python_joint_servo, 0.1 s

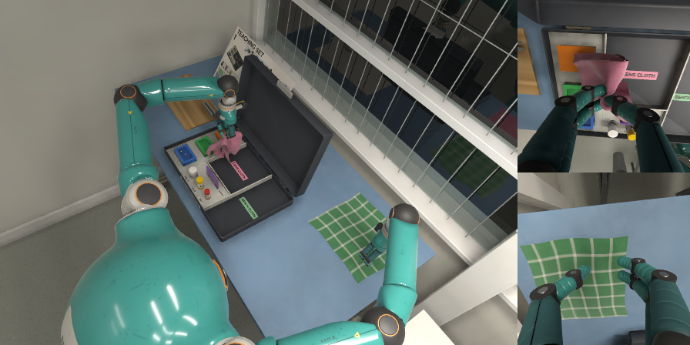R joints 110 48 -72 64 92 -93 -137, 632 -168 99, -1 0 -100, -100 4 1, 38, tips 0 -28 145, 12 27 146, -12 27 147. L joints 98 102 -72 98 -79 88 -70, 467 474 135, 0 5 -100, 0 -100 -5, 0, tips 0 8 145, 12 -4 148, -12 -3 146. Torso joints 399. Base. Camera 6 -327 1129, 38 47 -80, 84 -54 7
right.servo_j([1.913, 0.837, -1.260, 1.122, 1.611, -1.621, -2.390])
right.gripper.move(0.038)
right.move_thumb(0.000, -0.028, 0.145)
right.move_index(0.012, 0.027, 0.146)
right.move_middle(-0.012, 0.027, 0.147)
left.servo_j([1.707, 1.786, -1.252, 1.711, -1.376, 1.537, -1.226])
left.gripper.move(0.000)
left.move_thumb(0.000, 0.008, 0.145)
left.move_index(0.012, -0.004, 0.148)
left.move_middle(-0.012, -0.003, 0.146)
torso.move(0.399)
base.move(0.000, 0.000, 0.000)

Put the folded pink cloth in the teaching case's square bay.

right.servo_j([1.911, 0.836, -1.261, 1.120, 1.610, -1.620, -2.391])
right.move_middle(-0.012, 0.027, 0.146)
left.servo_j([1.723, 1.741, -1.283, 1.817, -1.457, 1.526, -1.074])
left.move_thumb(0.000, -0.009, 0.137)
left.move_index(0.012, 0.011, 0.140)
left.move_middle(-0.012, 0.009, 0.140)
